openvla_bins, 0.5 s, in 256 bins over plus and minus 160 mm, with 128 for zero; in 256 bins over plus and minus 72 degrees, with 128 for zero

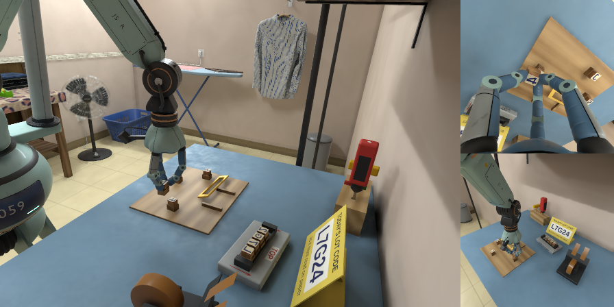R -160 67 688, -7 91 41, 35 -36 86, 14, tips 0 -26 147, 8 5 147, -7 6 147. Base. Camera 442, 5 -91 -40

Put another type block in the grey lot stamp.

227 147 94 131 60 98 1 128 128 128 128 128 128 128 128 128 128 128 128
